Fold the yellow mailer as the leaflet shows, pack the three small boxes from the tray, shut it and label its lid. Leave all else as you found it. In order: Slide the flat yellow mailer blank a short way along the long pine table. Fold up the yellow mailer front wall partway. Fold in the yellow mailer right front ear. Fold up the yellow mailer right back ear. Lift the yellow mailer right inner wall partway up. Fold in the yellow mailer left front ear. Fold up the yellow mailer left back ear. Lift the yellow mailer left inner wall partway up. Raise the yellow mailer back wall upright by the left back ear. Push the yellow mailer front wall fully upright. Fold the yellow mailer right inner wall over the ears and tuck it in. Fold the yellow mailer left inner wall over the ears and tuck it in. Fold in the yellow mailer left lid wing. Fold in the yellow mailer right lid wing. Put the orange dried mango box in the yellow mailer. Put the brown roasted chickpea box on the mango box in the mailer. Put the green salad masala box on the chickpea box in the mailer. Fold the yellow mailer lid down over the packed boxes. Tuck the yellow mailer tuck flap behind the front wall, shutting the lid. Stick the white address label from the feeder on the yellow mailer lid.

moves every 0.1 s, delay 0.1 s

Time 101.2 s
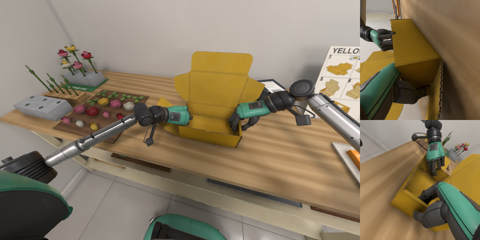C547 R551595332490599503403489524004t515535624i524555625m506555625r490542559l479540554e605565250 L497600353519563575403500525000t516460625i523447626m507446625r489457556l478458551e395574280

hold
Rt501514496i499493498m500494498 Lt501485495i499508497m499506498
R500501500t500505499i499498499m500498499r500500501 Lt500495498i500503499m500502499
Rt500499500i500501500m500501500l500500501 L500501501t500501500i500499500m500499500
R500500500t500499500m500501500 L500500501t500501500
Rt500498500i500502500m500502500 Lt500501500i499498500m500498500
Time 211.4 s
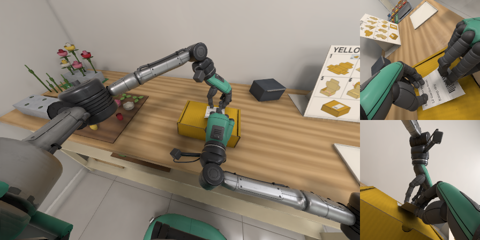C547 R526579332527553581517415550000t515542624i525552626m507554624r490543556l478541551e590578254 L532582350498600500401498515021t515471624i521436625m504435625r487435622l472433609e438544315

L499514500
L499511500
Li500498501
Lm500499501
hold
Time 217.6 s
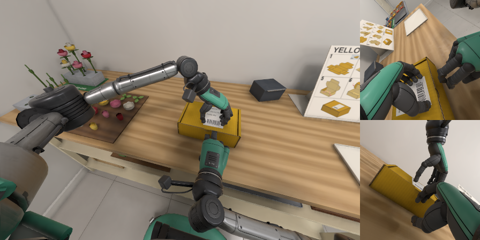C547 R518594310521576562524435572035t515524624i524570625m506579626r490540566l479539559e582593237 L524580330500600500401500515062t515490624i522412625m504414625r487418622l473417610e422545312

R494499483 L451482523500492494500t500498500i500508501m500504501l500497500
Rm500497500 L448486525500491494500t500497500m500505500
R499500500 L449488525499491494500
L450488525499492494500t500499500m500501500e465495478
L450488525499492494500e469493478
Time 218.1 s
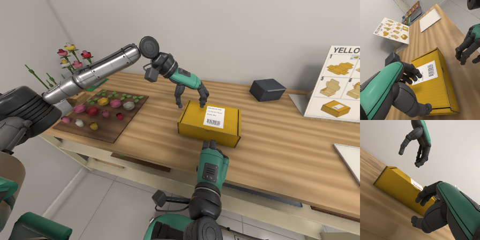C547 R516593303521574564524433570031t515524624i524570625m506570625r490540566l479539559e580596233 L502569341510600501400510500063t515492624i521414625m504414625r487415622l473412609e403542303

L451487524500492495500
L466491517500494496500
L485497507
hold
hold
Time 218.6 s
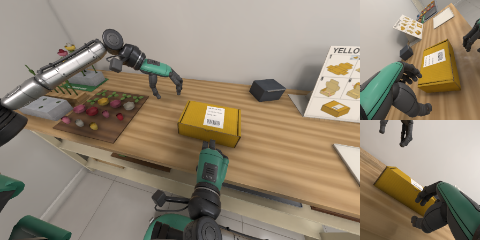C547 R516593303521574564524433570031t515524624i524570625m506570625r490540566l479539559e581596233 L483565351518598502402518490063t515492624i521414625m504414625r487415622l473412609e392540295

hold
hold
hold
hold
hold
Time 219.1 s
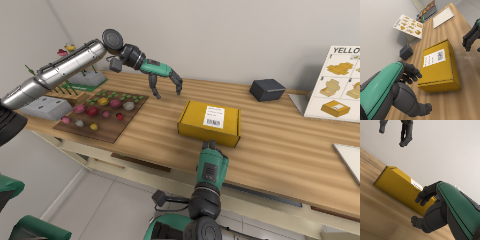C547 R516593303521574564524433570031t515524624i524570625m506570625r490540566l479539559e580596233 L483565351517598502402517490063t515492624i521414625m504414625r487415622l473412609e391540295

hold
hold
hold
hold
hold
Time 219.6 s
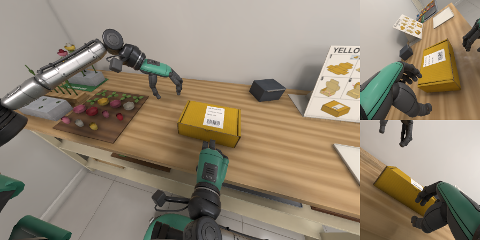C547 R516593303521574564524433570031t515524624i524570625m506570625r490540566l479539559e580596233 L483565351517598502402517490063t515492624i521414625m504414625r487415622l473412609e391540295

done
